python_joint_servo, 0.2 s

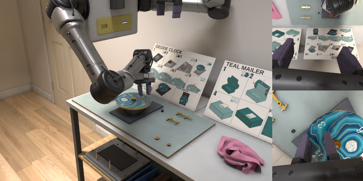R joints 47 5 -101 118 37 -108 -39, 229 53 136, 19 -10 -98, -48 -88 0, 29. L joints 83 34 -49 144 -64 114 12, 275 145 503, 1 -5 -100, -98 18 -2, 94. Torso joints 583. Base. Camera 1006 -779 670, -64 64 -42, 70 71 1
right.servo_j([0.816, 0.084, -1.767, 2.061, 0.650, -1.888, -0.679])
right.gripper.move(0.029)
left.servo_j([1.442, 0.602, -0.855, 2.510, -1.124, 1.982, 0.212])
left.gripper.move(0.094)
torso.move(0.583)
base.move(0.000, 0.000, 0.000)

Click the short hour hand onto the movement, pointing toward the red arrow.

right.servo_j([0.881, 0.056, -1.821, 2.008, 0.619, -1.850, -0.793])
